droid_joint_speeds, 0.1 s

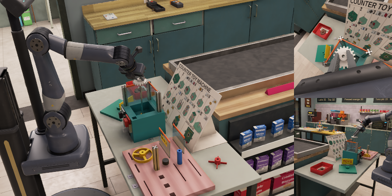R joints 9 5 94 39 69 -79, 462 72 1081, 33 55 -77, 86 -51 1, 23. Torso joints 416. Base. Camera 376 -1390 1805, 7 87 -50, 99 -12 -7

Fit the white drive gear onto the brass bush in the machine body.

[0.00, 0.05, 0.12, 0.05, -0.14, -0.12, 1.00, 0.000, 0.000, 0.000, 0.00]
